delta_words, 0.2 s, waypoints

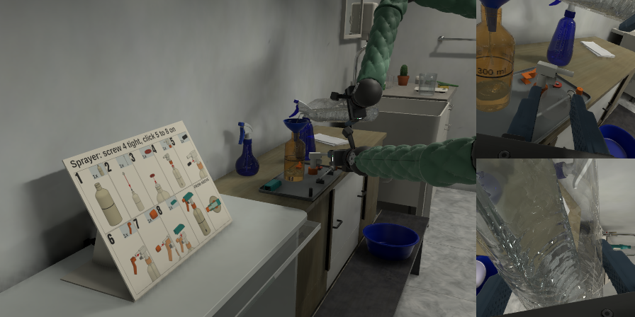R 390 299 1661, -9 44 89, -12 -90 43, 85. L 326 414 1490, -19 17 97, 98 0 19, 32. Base. Camera 535, 0 28 96, 100 0 0

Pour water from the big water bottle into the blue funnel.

R up 2 tipaway 0 close 10 L right 0 close 10 B500500500
